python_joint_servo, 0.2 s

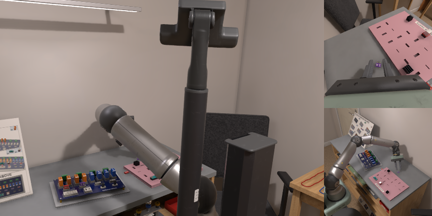R joints -25 59 -53 73 2 73 102, 609 -161 50, -30 -60 -74, -90 44 1, 27. Torso joints 439. Base. Camera -530 623 625, 75 -61 -25, -62 -78 4
arm.servo_j([-0.440, 1.030, -0.919, 1.271, 0.038, 1.281, 1.772])
arm.gripper.move(0.027)
torso.move(0.439)
base.move(0.000, 0.000, 0.000)

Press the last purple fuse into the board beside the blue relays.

arm.servo_j([-0.377, 1.150, -0.942, 1.084, 0.053, 1.507, 1.895])
